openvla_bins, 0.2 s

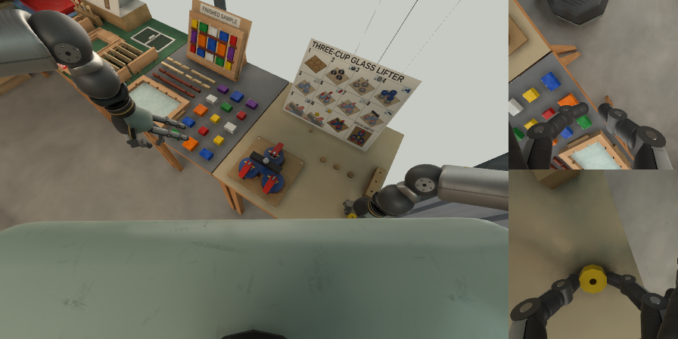R 359 175 697, 1 42 91, 58 74 -35, 27, tips 0 -24 144, 23 97 134, 0 21 146, -23 94 136. L -315 -83 595, 0 43 90, -95 28 -13, 10, tips 0 15 145, 23 -102 129, 0 -13 146, -23 -102 129. Base. Camera 726, 0 -42 -91

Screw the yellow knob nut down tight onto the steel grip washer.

128 128 128 128 128 128 25 128 129 128 128 124 132 128 127 128 128 125 130 128 128 128 128 128 128 21 128 128 128 128 128 128 128 128 128 128 128 128 128 128 128
